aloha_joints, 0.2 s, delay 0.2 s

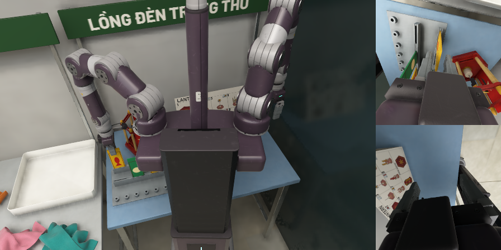R joints 32 12 18 138 1 12 36, 260 -310 379, 0 0 -100, -93 -38 0, 94. L joints 61 51 34 101 1 -6 44, 199 444 169, 0 -1 -100, 96 27 -1, 30. Torso joints 962. Base. Camera -637 -10 1140, 72 6 -69, 4 -100 -5
[1.070, 0.885, 0.593, 1.767, 0.012, -0.099, 0.765, 0.32, 0.551, 0.217, 0.308, 2.410, 0.011, 0.206, 0.620, 1.00, 0.962, 0.000, 0.000, 0.000]

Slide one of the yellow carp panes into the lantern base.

[1.071, 0.885, 0.594, 1.768, 0.012, -0.097, 0.764, 0.00, 0.551, 0.217, 0.308, 2.410, 0.010, 0.206, 0.620, 1.00, 0.962, 0.000, 0.000, 0.000]
